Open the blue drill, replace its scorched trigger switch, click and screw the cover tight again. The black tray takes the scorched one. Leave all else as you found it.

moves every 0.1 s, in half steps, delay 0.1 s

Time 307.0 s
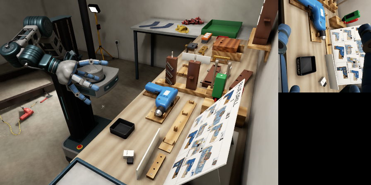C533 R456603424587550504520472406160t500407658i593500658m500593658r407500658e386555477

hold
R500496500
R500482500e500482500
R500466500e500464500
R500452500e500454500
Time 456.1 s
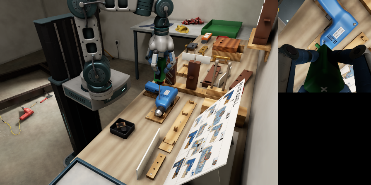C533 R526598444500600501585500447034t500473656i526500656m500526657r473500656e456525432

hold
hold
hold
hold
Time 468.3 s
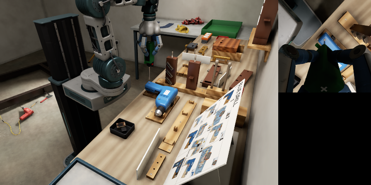C533 R516593484500600501585501447034t500473656i526500656m500526657r473500656e463526434

R498518502
R498520502
R500520502
R500522500
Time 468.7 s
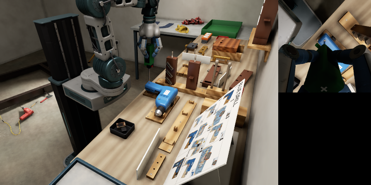C533 R515597484500600501585501447034t500473656i526500656m500526657r473500656e464526434

R500520500
R498520498
hold
R500516498
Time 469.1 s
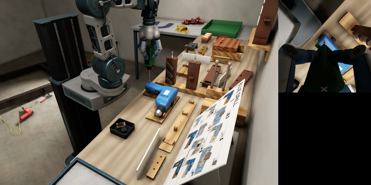C533 R515598484500600501585500447034t500473656i526500656m500526657r473500656e464526434

R500516500498500502500
hold
hold
R500514498
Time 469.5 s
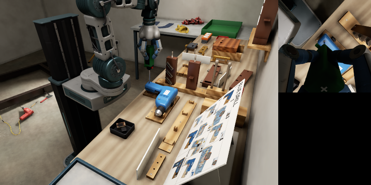C533 R516598484500600500584500447034t500473656i526500656m500526657r473500656e464526434

hold
R500516498
hold
hold
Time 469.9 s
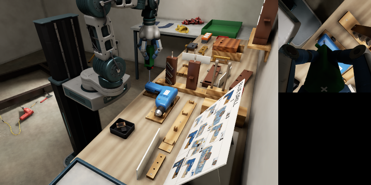C533 R516598484500600500585500447034t500473656i526500656m500526657r473500656e464526434

hold
hold
hold
hold
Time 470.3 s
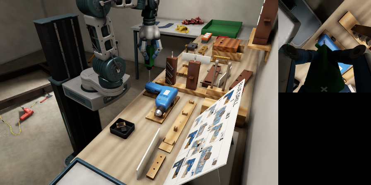C533 R516598484500600501585500447034t500473656i526500656m500526657r473500656e464526434

hold
hold
hold
hold
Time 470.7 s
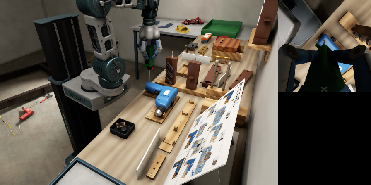C533 R516598484500600501585500447034t500473656i526500656m500526657r473500656e464526434

hold
hold
R498498498
R498480498
